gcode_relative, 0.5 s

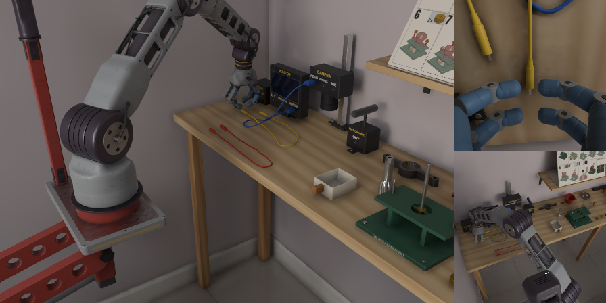R 916 310 21, 1 12 -99, -100 10 0, 17, tips 18 -17 130, 18 16 130, -18 16 131, -18 -16 130. Base. Camera 38 -1042 655, 46 77 -45, 85 -53 -3

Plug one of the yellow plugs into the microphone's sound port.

G91 G1 X-3.7 Y-38.0 Z17.4 A-5.9 B0.3 C0.1 S21.1
